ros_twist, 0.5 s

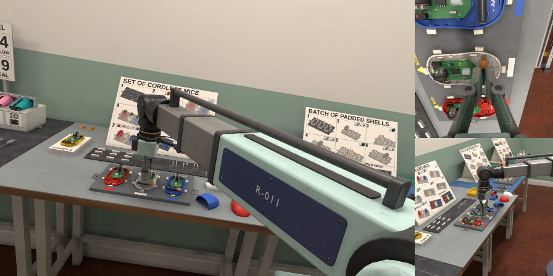R 438 -574 843, 0 0 -100, -2 100 0, 5. Camera 290 207 1275, -2 -94 -33, -99 -3 16

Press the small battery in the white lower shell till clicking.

twist: {linear: {x: 0.000, y: 0.001, z: -0.021}, angular: {x: 0.00, y: 0.00, z: 0.00}}
gripper: {position: 0.007}
